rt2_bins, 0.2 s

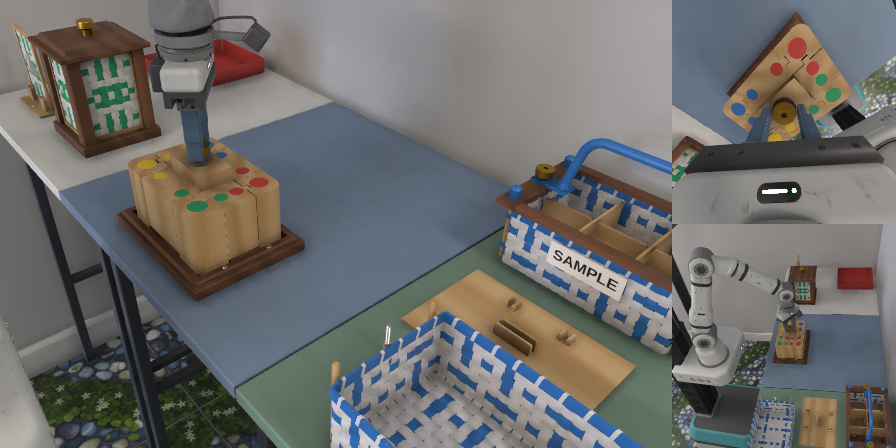R 453 134 150, 0 0 -100, -57 -82 0, 37. Base. Camera 164 -538 517, 50 65 -57, 80 -60 2

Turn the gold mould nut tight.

0 128 128 127 127 128 219 169 128 128 128
